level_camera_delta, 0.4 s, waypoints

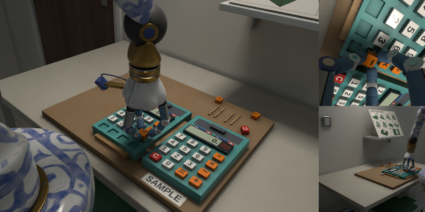R -19 384 483, 0 99 10, 64 -8 76, 20, tips 0 -18 146, 16 9 147, -16 9 146. Base. Camera 1252, 3 55 84, 100 -5 0

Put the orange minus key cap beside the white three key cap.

R499504501498503498485t500506498i493495497m508496497 B500500500
